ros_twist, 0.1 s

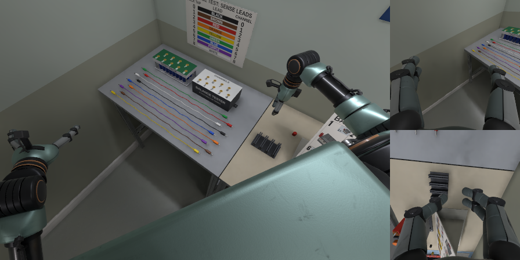R 414 -540 192, -2 -1 -100, 62 -79 0, 27, tips 0 -23 145, 12 21 146, -12 21 146. L 531 282 348, 93 4 -37, -5 -97 -25, 126, tips 0 75 145, 12 -74 147, -12 -74 147. Base. Camera 116 -27 800, 47 -20 -86, -39 -92 0

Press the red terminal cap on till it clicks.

right_twist: {linear: {x: -0.100, y: -0.169, z: -0.157}, angular: {x: -0.12, y: 0.11, z: 0.00}}
right_gripper: {position: 0.027}
right_thumb: {thumb_x: 0.000, thumb_y: 0.000, thumb_z: 0.000}
right_index: {index_x: 0.000, index_y: 0.000, index_z: 0.000}
right_middle: {middle_x: 0.000, middle_y: 0.000, middle_z: 0.000}
left_twist: {linear: {x: -0.005, y: -0.005, z: 0.003}, angular: {x: 0.00, y: 0.00, z: 0.00}}
left_gripper: {position: 0.126}
left_thumb: {thumb_x: 0.000, thumb_y: 0.000, thumb_z: 0.000}
left_index: {index_x: 0.000, index_y: 0.000, index_z: 0.000}
left_middle: {middle_x: 0.000, middle_y: 0.000, middle_z: 0.000}
cmd_vel: {linear: {x: 0.000, y: 0.000}, angular: {z: 0.00}}
